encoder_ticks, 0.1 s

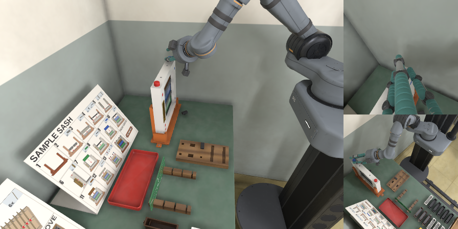R joints 64 -73 39 110 -115 63 100, 636 -295 1081, 53 -72 -45, -57 -69 44, 41. Torso joints 821. Base. Camera 478 600 1468, 14 -76 -64, -99 -15 -3
2774,1215,2496,3305,735,2763,3181,41,821,0,0,2048

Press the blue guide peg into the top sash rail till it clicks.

2773,1216,2494,3306,739,2758,3179,41,821,0,0,2048
